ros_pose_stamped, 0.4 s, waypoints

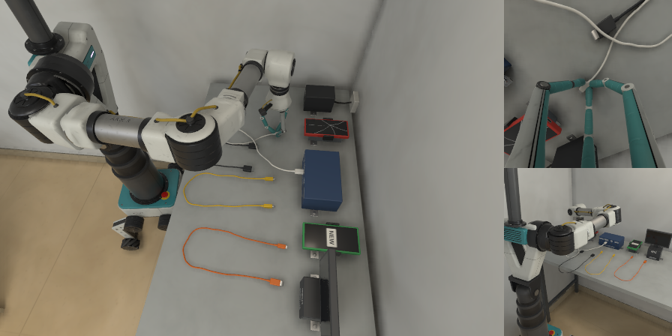R 636 -16 12, 0 0 -100, -30 95 0, 8, tips 0 -13 199, 6 6 198, -7 7 198. Base. Camera 553 -658 781, -1 54 -84, 100 -3 -3
pose: {position: {x: 0.6357, y: -0.0160, z: 0.0123}, orientation: {x: 0.150, y: -0.989, z: 0.000, w: 0.001}}
gripper: {position: 0.0082}
thumb: {thumb_x: 0.0000, thumb_y: -0.0127, thumb_z: 0.1991}
index: {index_x: 0.0064, index_y: 0.0061, index_z: 0.1985}
middle: {middle_x: -0.0073, middle_y: 0.0068, middle_z: 0.1978}
base: {forward: 0.0000, left: 0.0000, turn_left: 0.000}

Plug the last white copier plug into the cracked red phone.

pose: {position: {x: 0.6358, y: -0.0157, z: 0.0379}, orientation: {x: 0.150, y: -0.989, z: -0.001, w: 0.001}}
gripper: {position: 0.0004}
thumb: {thumb_x: 0.0000, thumb_y: -0.0046, thumb_z: 0.1971}
index: {index_x: 0.0004, index_y: 0.0002, index_z: 0.1954}
middle: {middle_x: -0.0023, middle_y: 0.0018, middle_z: 0.1958}
base: {forward: 0.0002, left: 0.0001, turn_left: 0.000}
